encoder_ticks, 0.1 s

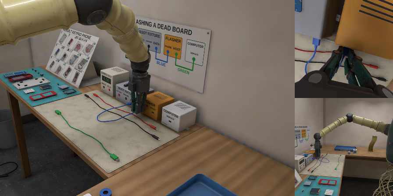R joints 110 29 36 73 126 57 34, 906 -313 846, 0 1 -100, -19 -98 -1, 15. Torso joints 643. Camera 74 -952 1371, 74 53 -41, 59 -80 4
3299,2378,2453,2873,3482,2694,2440,15,643

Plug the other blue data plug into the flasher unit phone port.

3295,2375,2455,2860,3481,2692,2436,0,643
